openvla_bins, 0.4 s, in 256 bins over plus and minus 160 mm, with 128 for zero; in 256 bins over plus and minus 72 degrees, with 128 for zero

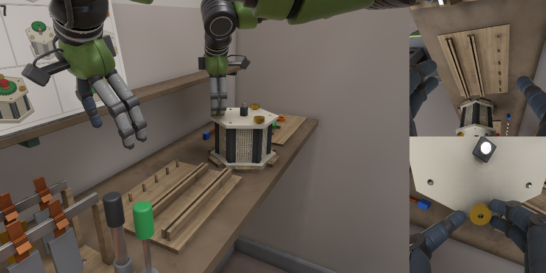R 33 -78 767, 3 94 33, 5 33 -94, 29, tips 0 -24 145, 12 22 146, -12 22 146. L -146 -15 457, 17 85 50, -72 -23 65, 99, tips 0 59 146, 12 -58 147, -12 -57 147. Base. Camera 351, -3 -93 -36

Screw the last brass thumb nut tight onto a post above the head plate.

127 129 127 126 50 97 58 128 128 128 128 128 128 128 128 128 128 128 128 128 128 128 202 128 128 128 128 128 128 128 128 128 128 128 128
